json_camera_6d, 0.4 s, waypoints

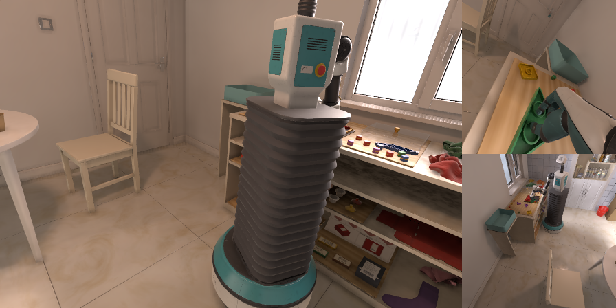R 339 -303 1502, -9 91 41, -43 -41 80, 6, tips 15 32 125, 15 61 126, 7 45 65, -10 41 58, -22 41 52. Base. Camera 1215, 7 -91 -40
{"arm": {"position": [0.339, -0.303, 1.502], "rotation": [-0.898, 0.106, -0.426, -0.430, -0.409, 0.805], "gripper": 0.006, "thumb": [0.015, 0.032, 0.125], "index": [0.015, 0.061, 0.126], "middle": [0.007, 0.045, 0.065], "ring": [-0.010, 0.041, 0.058], "little": [-0.022, 0.041, 0.052]}, "base": [0.000, 0.000, 0.000]}

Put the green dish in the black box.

{"arm": {"position": [0.404, -0.290, 1.478], "rotation": [-0.996, -0.091, 0.023, 0.059, -0.415, 0.908], "gripper": 0.000, "thumb": [0.016, 0.040, 0.123], "index": [0.017, 0.054, 0.124], "middle": [0.007, 0.045, 0.065], "ring": [-0.011, 0.042, 0.058], "little": [-0.021, 0.041, 0.053]}, "base": [0.000, 0.000, 0.000]}
